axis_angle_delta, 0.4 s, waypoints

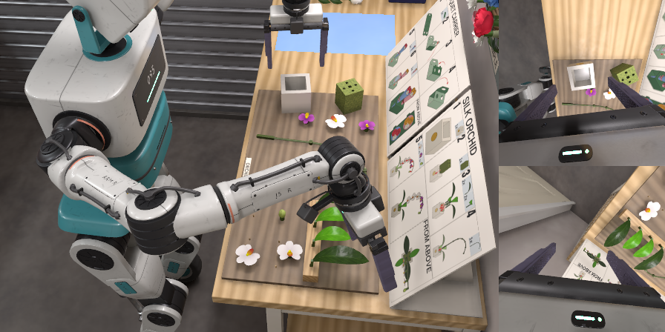R 632 -297 212, 29 -7 -95, -44 88 -20, 128. L 424 329 161, 0 0 -100, 99 15 0, 128. Base. Camera 549 -896 1149, -15 64 -75, 99 16 -6

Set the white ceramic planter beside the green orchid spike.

right position: -4.7 -1.9 0.5; rotation: 0.25 0.46 -0.85 28.3
left position: 0.0 0.0 0.0
base: 0.0 0.0 0.0
